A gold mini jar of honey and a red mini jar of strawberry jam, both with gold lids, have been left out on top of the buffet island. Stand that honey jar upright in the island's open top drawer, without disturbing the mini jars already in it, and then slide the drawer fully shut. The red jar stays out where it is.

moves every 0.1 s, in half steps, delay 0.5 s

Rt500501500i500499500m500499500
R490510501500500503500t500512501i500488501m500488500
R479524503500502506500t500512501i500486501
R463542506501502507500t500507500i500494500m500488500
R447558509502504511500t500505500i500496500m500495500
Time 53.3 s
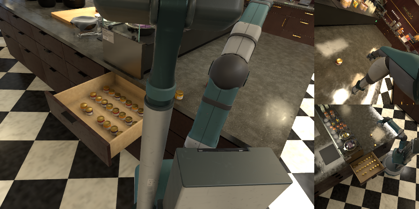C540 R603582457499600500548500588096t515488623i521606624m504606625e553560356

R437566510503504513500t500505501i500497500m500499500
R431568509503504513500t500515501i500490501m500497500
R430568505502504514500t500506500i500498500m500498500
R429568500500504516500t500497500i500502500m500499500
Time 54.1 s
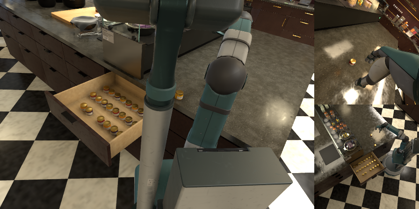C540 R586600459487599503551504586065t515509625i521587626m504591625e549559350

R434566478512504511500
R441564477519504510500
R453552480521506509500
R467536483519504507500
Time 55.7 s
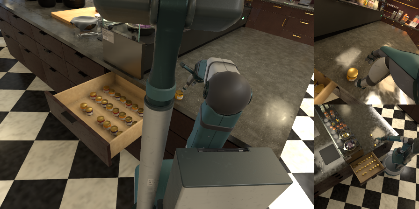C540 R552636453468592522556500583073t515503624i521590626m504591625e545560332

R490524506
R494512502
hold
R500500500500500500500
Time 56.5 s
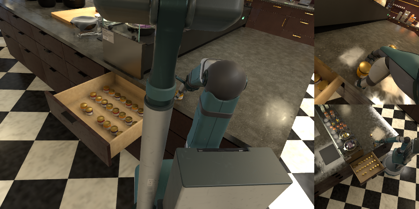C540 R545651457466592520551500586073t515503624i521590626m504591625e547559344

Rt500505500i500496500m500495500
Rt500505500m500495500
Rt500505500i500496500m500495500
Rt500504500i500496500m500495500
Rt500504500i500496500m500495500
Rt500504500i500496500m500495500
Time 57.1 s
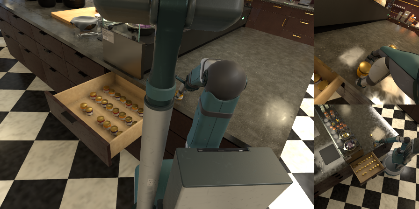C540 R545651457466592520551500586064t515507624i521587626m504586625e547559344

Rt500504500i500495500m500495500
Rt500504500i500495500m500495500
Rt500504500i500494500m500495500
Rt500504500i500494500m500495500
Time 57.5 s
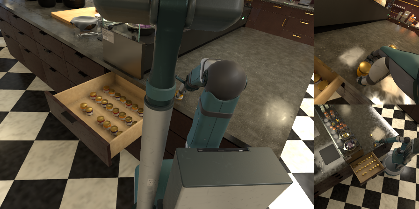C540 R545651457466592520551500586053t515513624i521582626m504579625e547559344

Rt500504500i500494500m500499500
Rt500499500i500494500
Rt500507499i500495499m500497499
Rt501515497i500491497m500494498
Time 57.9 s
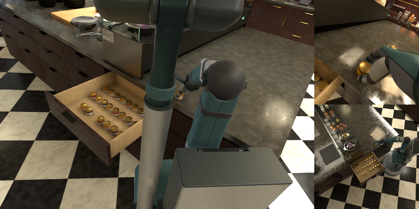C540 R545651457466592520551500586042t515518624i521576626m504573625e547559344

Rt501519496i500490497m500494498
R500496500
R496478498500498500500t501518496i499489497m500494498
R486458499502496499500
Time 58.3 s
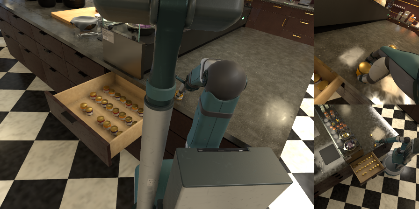C540 R545651457466592520551500586037t515519625i521571626m504571626e547559344

R463444497502490499500
R437440494500484500500t501515497i499491498m500495499
R416450491500478500500t501517497i500490498m501494499
R401464490500474500500t502519496i500489497m501493498
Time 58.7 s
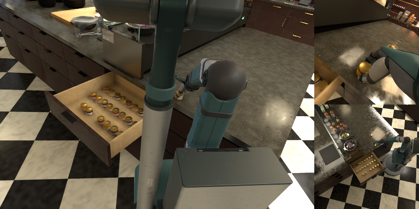C540 R545651457466592520551500586035t515520624i522570625m504570625e547559344

R394478491498474501500t502521495i499487497
R389488490498474501500i499487497
R386494487500472500500
R386496487501472502500
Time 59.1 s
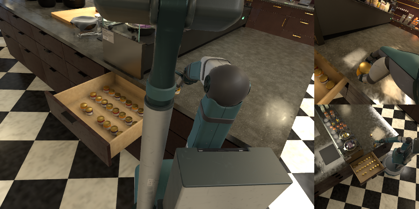C540 R538640456465592518545500590035t515520624i521570625m504570625e547559338

R386500487500474503500
R386504487500476503500
R385508486500476503500
R385510486500476500500
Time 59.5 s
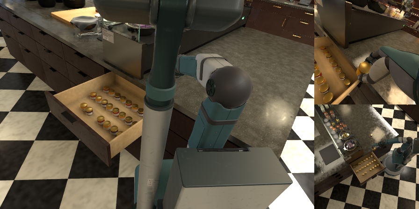C540 R516635454463592510527500596034t516520624i521570625m504570625e548559338

R388514486500476500500
R388516486501478502500
R388518486500480503500
R389520485500480503500
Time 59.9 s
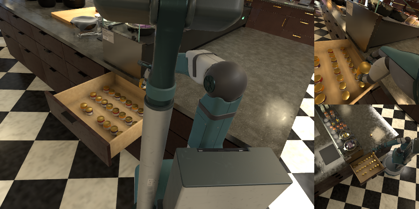C540 R493634451462592503507500600034t516521624i521570625m504570625e547559344

R389524485501480502500
R392528485501482502500
R395534485498484501500
R399542487498486501500
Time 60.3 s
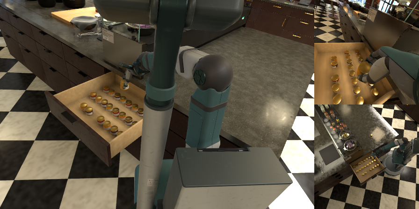C540 R470637449462592496490500599034t516521624i521570625m504570625e541559353

R407554488501486502500
R419564488501488502500
R445564492
R472556495500498503500
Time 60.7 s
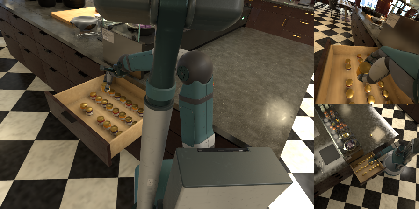C540 R447642447463592491475500597034t516521624i521570625m504570625e531562363

R490534498501498502500
R497512497
hold
hold
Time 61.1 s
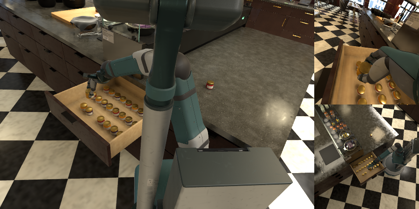C540 R427653444464592486466501594034t516521624i521570625m504570625e518569371

R500522500
R498544501498502501500
R498562501
R501574502
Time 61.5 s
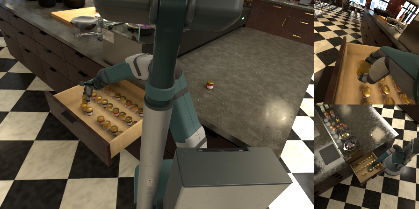C540 R423661444464592486464500593034t516521624i521570625m504570625e513572374

R501582502
R500584500
R500582500
R500576500
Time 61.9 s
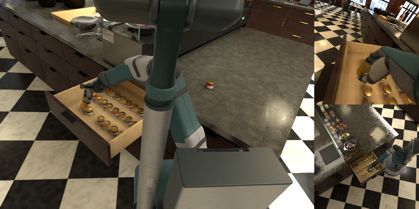C540 R423666444464592486465500594034t516521624i521570625m504570625e512573375

R501564502
R503552500
R503536500
R500522500
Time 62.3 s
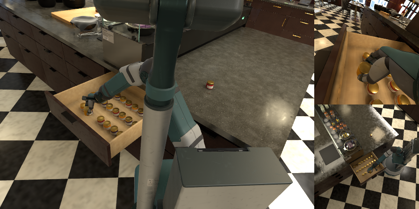C540 R423683444463592486465500594034t516521624i521570625m504570625e505579381

R500508500
hold
hold
hold
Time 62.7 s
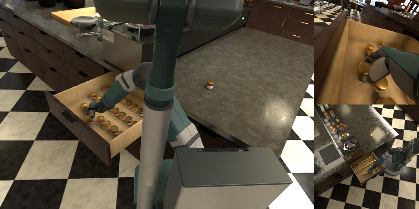C540 R423698444463592486465500594034t516521624i521570625m504570625e500586386

Rt501510498i499493499m500496499
Rt499500500i500499500m500499500
Rt500498500i500502500m500502500
Rt500496500i500504500m500504500
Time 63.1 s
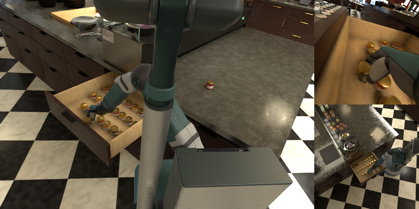C540 R423701444463592486465500594034t516520624i521570625m504570625e499588387

Rt500491500i500512500m500512500
Rt499490500i500512500m500512500
Rt499495500i500507500m500508500
hold
Rt500501500
hold
R500488500
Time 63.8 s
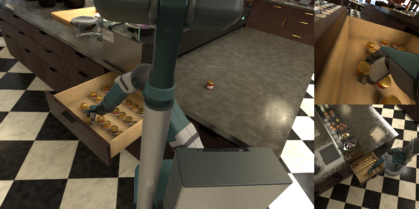C540 R423701444463592486465500594046t516515624i521576626m504575626e499588387

R500464500502498499500
R500438500
R500416500
R500408500
R500410500
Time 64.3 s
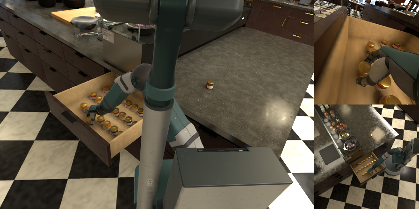C540 R423701444463592486465500594058t515510624i521583626m504583625e499588387

R500434500
R500470500
hold
hold
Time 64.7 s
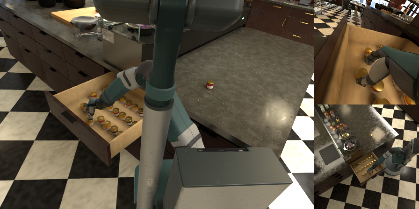C540 R423689444464592486464500593058t515510624i521583626m504583625e504581382

R495482494505492496500
R490464488509482492500
R484458482514476488500
R482460479515472487500
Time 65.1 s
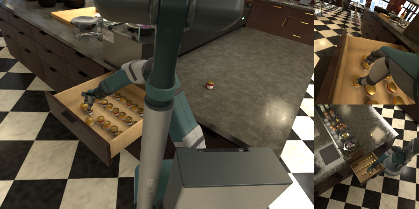C540 R423675444464592486464500593058t515510624i521583626m504583625e509576378

R476464473516470488500
R476472466516470488500
R473480463516470488500
R469486458516468488500
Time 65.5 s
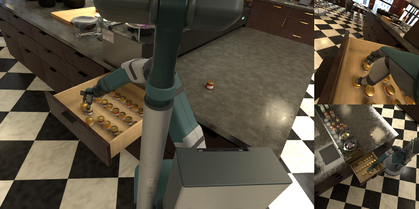C540 R422671443468594487458498591058t515510624i521583626m504583625e509575376

R466492455515468490500
R464498452515470490500
R465500451515470490500
R465498451516468491500
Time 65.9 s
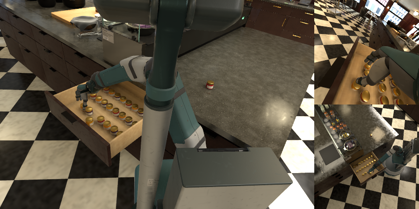C540 R418664437479598493439492579058t515510624i521583626m504583625e510573373

R465498451516468491500
R465500451516470491500
R465502451516470491500
R467502449518468493500
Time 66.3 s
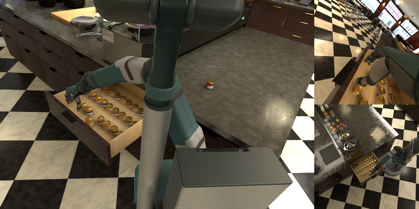C540 R411662428488599502421490560058t515510624i521583626m504583625e508573370

R469506452518470493500
R471512457518470493500
R476524463518470493500
R481536469519470491500
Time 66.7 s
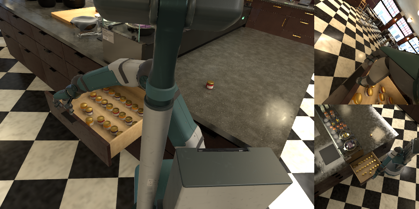C540 R404662418494599512408490538058t515510624i521583626m504583625e505573367

R490550479520472493500
R499560493519476494500
R513554512515486495500
R526538530510494496500
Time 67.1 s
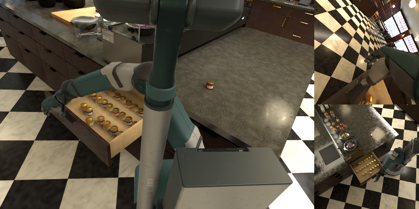C540 R397663409496597524401492514058t515510624i521583626m504583625e501575364

R531518536506502498500
R533504538502506499500
R539498548501510502500
R551502562501512502500t497497500
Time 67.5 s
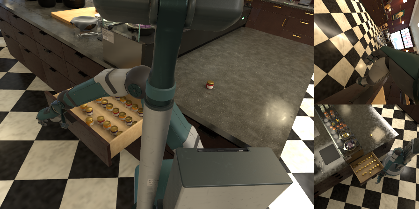C540 R395673406495592538400498492058t515510624i521583626m504583625e496578364

R559502571502514499500t496495500
R561502574502514499500t496494500
R564502577503516500500t496493500
R568502579503516500500t496493499
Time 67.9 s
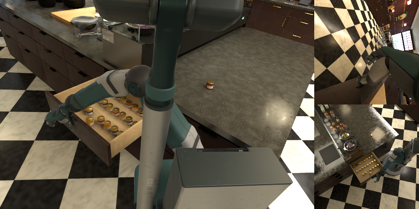C540 R401678413496591542400500492055t518514625i521583626m504583625e497579367

R566500580503516500500t496492499
R566500580503516500500t496492499
R566500580504516499500
R568500582504516499500
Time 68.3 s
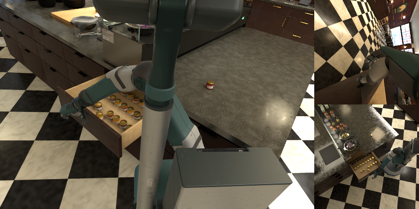C540 R412678427501590544400500502054t517514625i521583626m504583625e502577371

R568500582502516499500t496493500
R568500582502516499500
R568500582504516499500t495493500
R568498582504516499500t495494499
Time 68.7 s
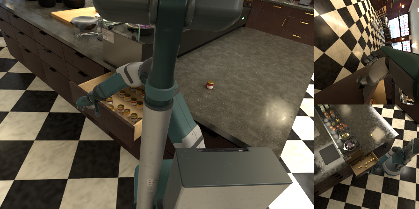C540 R427679444506589545401499514056t516513624i521583626m504583625e507576376

R566498580503516497500
R565498579503514497500
R561498574504512499500
R556498565503512500500t495496499
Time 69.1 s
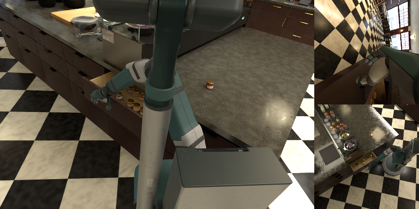C540 R441679461512588546403500526058t516510625i521583626m504583625e511577382

R547498554502510499500
R538498547502508499500
R529498536502506499500t496498500
R522498526502504499500t496499500
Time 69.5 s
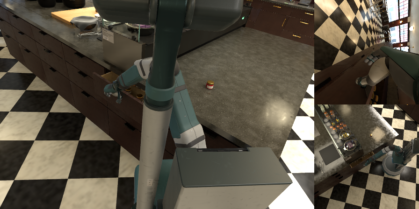C540 R455679478518587546407500537059t516509624i521583626m504583625e515579389

R514498517
R509498511500502500500t497500500
R505498506t497500500
R503498503t498501500
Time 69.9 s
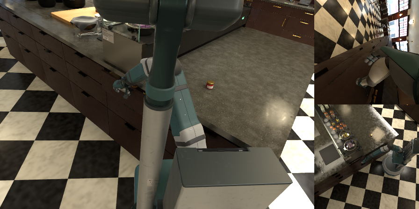C540 R465679490522586546410500544060t515508624i521583626m504583625e518582394

R503498503
R503498503t498501500
R503500503500500500500t497501500
Rt497501500
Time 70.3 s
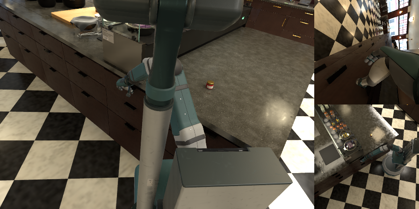C540 R469679495523586545411500546060t514508624i521583626m504583625e519583396

R500500503
R500500503
R501500502t497501500
R501498502500500500500
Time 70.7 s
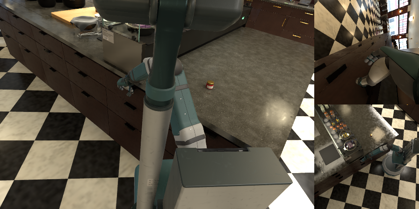C540 R470679495524586545412500547059t515509624i521583626m504583625e519583396

R501498504
Rt497501499
R500500503
Rt495500499
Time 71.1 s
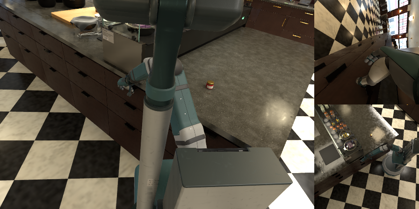C540 R470679496524586545412500547058t515510625i521583626m504583625e519583397

Rt494499500
R497500500t493499500
R495500497t492493500i500505500m500505500
R481498482499494498500t491478499i500517500m500517500
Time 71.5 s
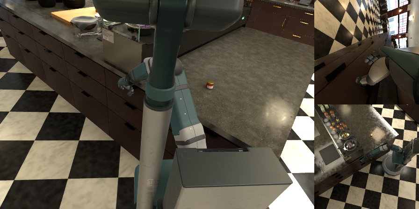C540 R471679496524586545412500547057t517511625i521583626m504583625e519583397

R466496461499490498500t492470496i500522499m500522500
R451486440500488500500t495473493
R441478429500486500500t503492497
R440468428500484500500t505502502
R444462432499486498500t505506503
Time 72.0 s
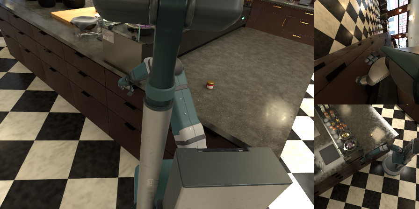C540 R470679496524586545412500547062t516510625i521586626m504586626e519583397

R454464444499488498500
R466470458500492500500
R480482477498496501500
hold
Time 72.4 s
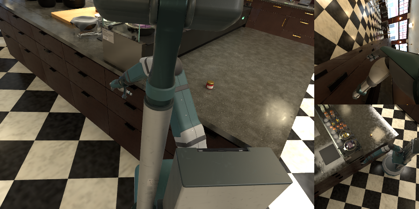C540 R460675483520586548408500538096t511483621i521605625m504606626e517579391

hold
hold
hold
hold
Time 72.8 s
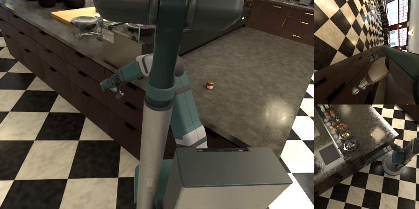C540 R451668473516586549405500531096t515488623i521605625m504606626e517574383

hold
hold
hold
hold
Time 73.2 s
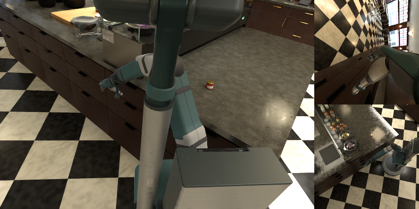C540 R450668473516586549405500530096t515488623i521605625m504606626e517574382

hold
hold
hold
hold
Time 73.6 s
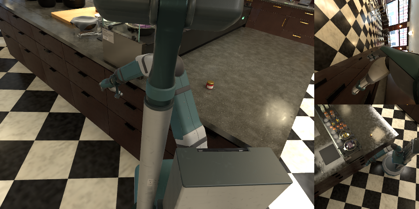C540 R450668473516586549405500530096t515488623i521605625m504606626e517574382

done
